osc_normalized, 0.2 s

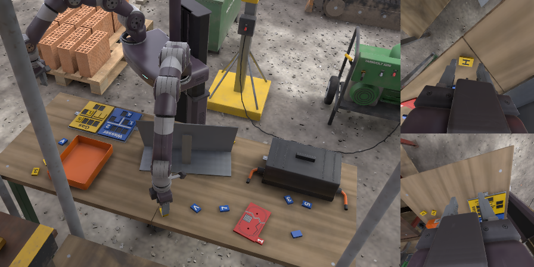R 540 -210 194, -1 0 -100, -85 -53 1, 50. L 384 568 45, 0 0 -100, -23 -97 1, 50. Base. Camera 832 1311 1270, -46 -56 -69, -80 60 5

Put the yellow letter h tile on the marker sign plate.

[0.000, 0.000, 0.000, 0.000, 0.000, 0.000, -0.06, -0.011, 0.006, -0.054, -0.003, -0.005, 0.021, -0.06, 0.000, 0.000, 0.000]
